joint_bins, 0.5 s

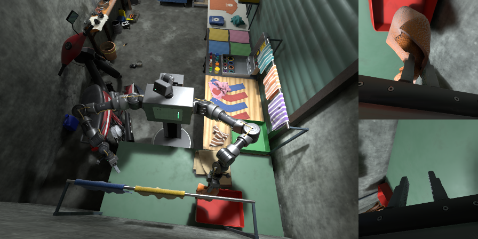R joints 93 74 -109 120 -29 -11 -13, 534 -342 957, 58 43 -69, -40 -59 -70, 38. L joints 118 52 -108 106 -62 -2 52, 619 325 1104, 53 -18 -83, 85 0 53, 14. Torso joints 734. Base. Camera 769 123 2278, -48 -3 -88, -9 100 2

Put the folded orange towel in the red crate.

128 128 128 128 127 128 128 89 125 146 115 76 148 148 62 17 127 128 128 128
